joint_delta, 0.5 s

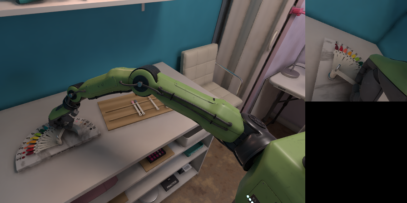R joints -64 138 49 27 151, 642 -547 47, 1 0 -100, 97 -26 1, 0, tips 18 34 106, 19 55 108, 7 43 70, -10 40 63. Torso joints 558. Base. Camera 451 68 659, -26 -72 -64, -95 31 4

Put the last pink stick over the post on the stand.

R500500500501500506t500496500i499507500m500500502r500500503 B500500500
